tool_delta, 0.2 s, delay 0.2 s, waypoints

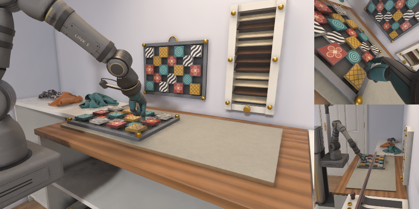R -70 204 684, -5 100 -8, 55 10 83, 0, tips 28 66 79, 23 91 103, 5 34 54. Base. Camera 270, 0 21 98, 100 1 0

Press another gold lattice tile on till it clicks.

R501458534501500500500t500500500i501501500m500500500 B500500500
